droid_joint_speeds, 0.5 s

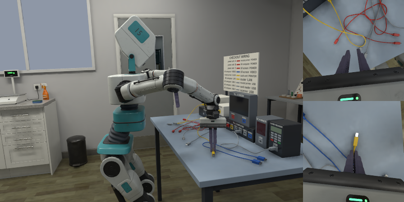R joints 108 42 -127 92 -80 70 148, 494 -287 14, -1 -10 -100, -97 24 -1, 3. L joints 129 71 -119 122 -80 86 36, 389 313 145, 11 -2 -99, -21 -98 0, 25. Torso joints 324. Base. Camera 192 -1325 444, -1 99 -15, 100 0 -5

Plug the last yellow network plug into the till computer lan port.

[0.23, 0.04, 0.07, 0.08, 0.10, 0.20, -0.41, 1.00, 0.00, 0.00, 0.00, 0.00, 0.00, 0.00, 0.00, 0.81, 0.000, 0.000, 0.000, 0.000]
